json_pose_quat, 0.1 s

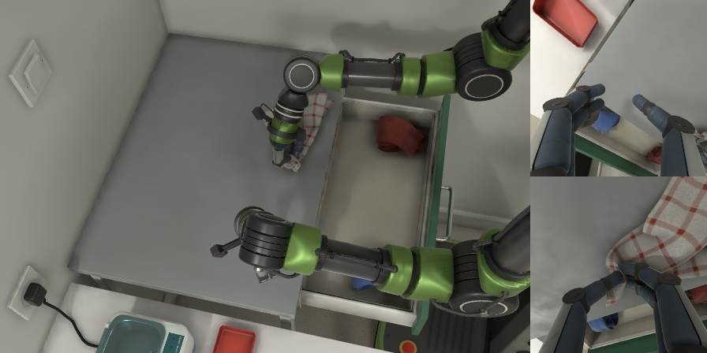R 534 -55 165, 0 -1 -100, -27 -96 1, 0, tips 0 -2 141, 12 11 144, -12 11 145. L 509 224 234, 0 0 -100, 61 -79 0, 38, tips 0 28 145, 12 -27 147, -12 -27 147. Base. Camera 304 627 1277, 20 -48 -85, -96 -28 -7
{"right": {"position": [0.534, -0.055, 0.165], "rotation": [0.005, 0.991, -0.135, -0.001], "gripper": 0.000, "thumb": [0.000, -0.002, 0.141], "index": [0.012, 0.011, 0.144], "middle": [-0.012, 0.011, 0.145]}, "left": {"position": [0.509, 0.224, 0.234], "rotation": [0.001, -0.947, -0.322, 0.000], "gripper": 0.038, "thumb": [0.000, 0.028, 0.145], "index": [0.012, -0.027, 0.147], "middle": [-0.012, -0.027, 0.147]}, "base": [0.000, 0.000, 0.000]}

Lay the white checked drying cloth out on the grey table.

{"right": {"position": [0.549, -0.002, 0.164], "rotation": [0.002, 0.991, -0.135, 0.000], "thumb": [0.000, 0.013, 0.132], "index": [0.012, -0.001, 0.139], "middle": [-0.012, -0.004, 0.139]}, "left": {"position": [0.509, 0.225, 0.233], "thumb": [0.000, 0.028, 0.146], "middle": [-0.012, -0.028, 0.147]}}
